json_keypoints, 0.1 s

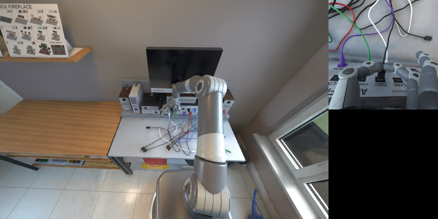R 699 55 134, -2 11 -99, -4 99 11, 0, tips 0 -11 158, 30 96 176, 0 9 160, -30 102 174. Base. Camera 18 153 920, 68 -3 -74, -4 -100 0
{"arm": {"points": [700.8, 41.0, 253.1, 699.1, 44.8, 132.7, 698.3, 64.7, 135.0], "thumb": [0.0, -11.4, 158.4], "index": [30.3, 95.7, 175.8], "middle": [0.0, 8.6, 160.3], "ring": [-30.3, 102.3, 173.8]}, "base": [0.0, 0.0, 0.000]}

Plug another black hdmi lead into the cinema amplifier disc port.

{"arm": {"points": [705.5, 40.0, 254.0, 704.1, 43.6, 133.6, 703.4, 63.5, 135.9], "thumb": [0.0, 1.6, 150.4], "index": [30.3, 95.3, 175.9], "middle": [0.0, -10.4, 148.3], "ring": [-30.3, 108.6, 169.4]}, "base": [0.1, 0.0, 0.000]}
